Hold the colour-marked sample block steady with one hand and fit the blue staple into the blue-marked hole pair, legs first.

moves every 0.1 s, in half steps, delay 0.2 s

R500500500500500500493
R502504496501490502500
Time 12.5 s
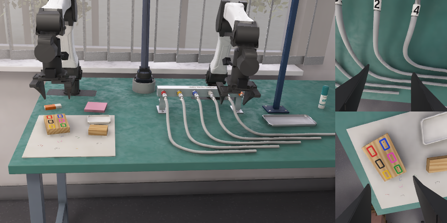C523 R416622550501600501600499506075 L562623560499600501600501508075

R506512488502476503492
R508518481504460505500
R509522475504448505492
R510524471505438503500
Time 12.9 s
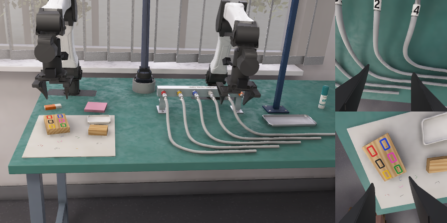C523 R416623550501600501599499511061 L562623560499600501600501508075

R509522473504434502493
R506518469502434503500
R505518468501432502493
R507520464501432502500
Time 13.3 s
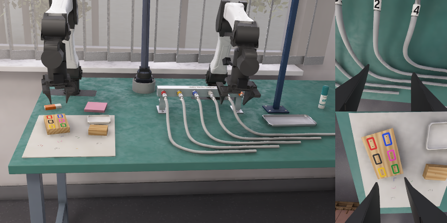C523 R418626546500600503593499538039 L562623560499600501600501508075

R509522463500432503492
R509524460500432503500
R509524460497430502493
R512524457497430502500
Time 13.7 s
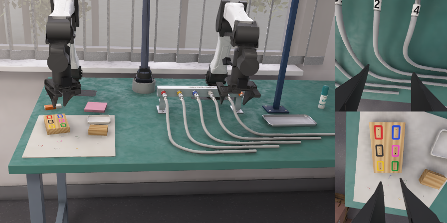C523 R419627543499600504581499558031 L562623560499600501600501508075

R512524454496430501493
R512526454498430501500
R512528454498430501492
R509532460501432502500
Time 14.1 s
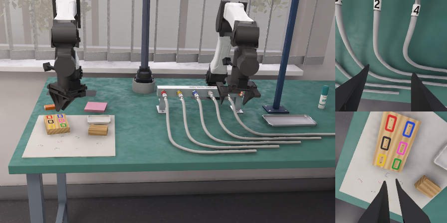C523 R421629540498600503562498579017 L562623560499600501600501508075

R506536469504432502500
R507538474504432502500
R509540475505430503500
R510544477507430502500
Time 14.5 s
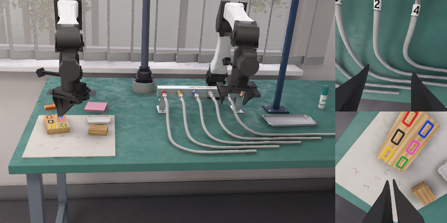C523 R421632537498600504539497592008 L562623560499600501600501508075

R508548478507430502500
R508552478507432502500
R507552477507436502500
R507554477505446503500
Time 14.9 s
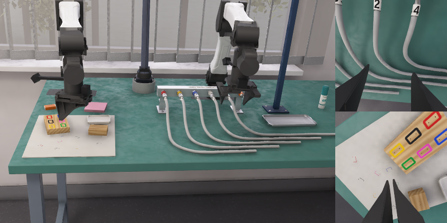C523 R422635535497600505512496599008 L562623560499600501600501508075

R508560481
R506556485
R505548491
hold
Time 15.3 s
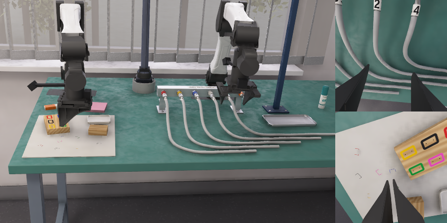C523 R423640532496600505494494600008 L562623560499600501600501508075

hold
hold
hold
R503524500504494502507
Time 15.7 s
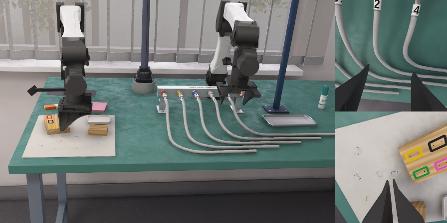C523 R423642531496600505491495599008 L562623560499600501600501508075

R502536503504496499500
R504550505506498495500
R503558508
R503560508505498493500
R505552503505498493500
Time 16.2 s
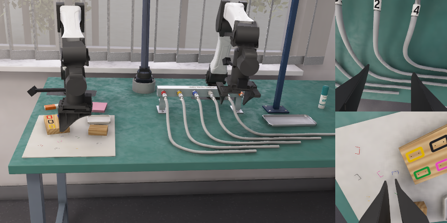C523 R423644532497600506491494599015 L562623560499600501600501508075

R506540501
hold
R503526498503498498495
hold
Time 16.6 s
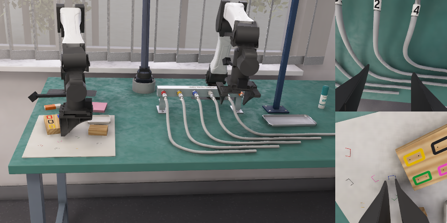C523 R423647533498600506491494599015 L562623560499600501600501508075

hold
hold
R496524501502502503505
R490524500501504504500
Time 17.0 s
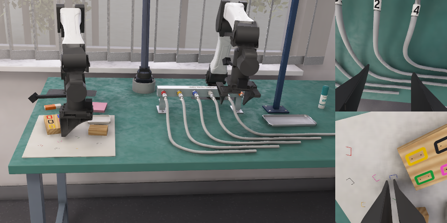C523 R424647532498600506491494599010 L562623560499600501600501508075

R490524500502506506500
R488524502502506506500
hold
R490524503
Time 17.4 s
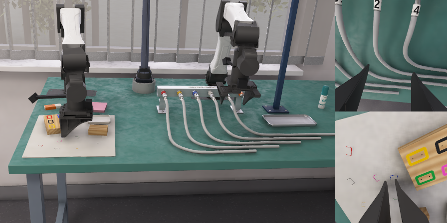C523 R424647532498600505492495600015 L562623560499600501600501508075

hold
R490524503504504505495
hold
hold
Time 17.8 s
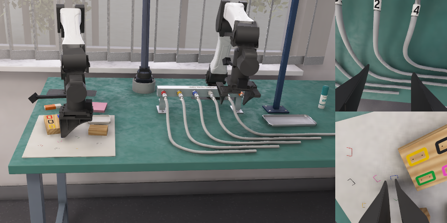C523 R423647532498600505492495600009 L562623560499600501600501508075

hold
R491530502504498505500
R491534502504492505500
R491536502
R491538502
R493546501
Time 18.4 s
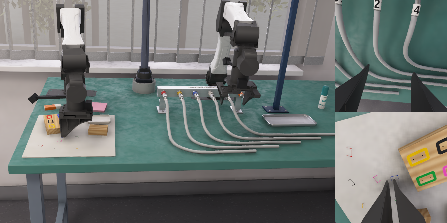C523 R423648532497600505492495600009 L562623560499600501600501508075

R492558499
R492560499
hold
R493560498
hold
R493560498504496502497
hold
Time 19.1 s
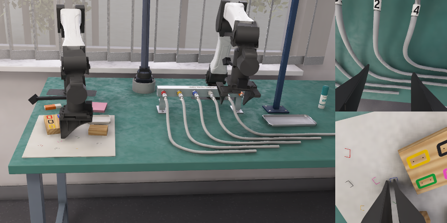C523 R423649532497600505491494599009 L562623560499600501600501508075

R493560498
hold
R493560495501496502497
hold
